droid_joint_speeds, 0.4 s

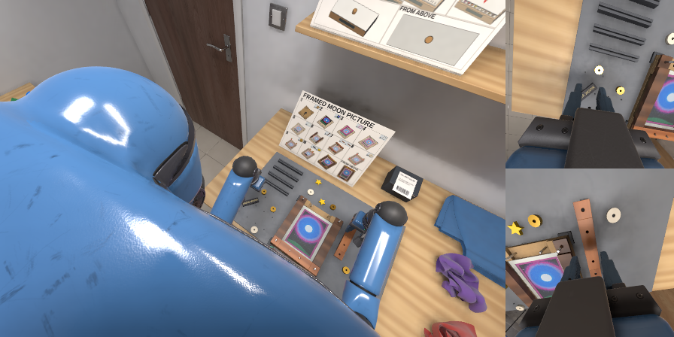R joints -13 8 98 0 -106 8, 473 -124 91, -1 0 -100, 9 -100 0, 41. L joints 16 -20 131 2 -97 -6, 348 281 124, 24 2 -97, 16 -99 2, 30. Torso joints 732. Base. Camera 80 46 862, 38 35 -86, 68 -74 0

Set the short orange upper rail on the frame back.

[0.01, -0.05, -0.32, -0.01, 0.40, -0.01, 0.53, 0.00, 0.00, 0.00, 0.00, 0.00, 0.00, 0.68, 0.000, 0.000, 0.000, 0.000]
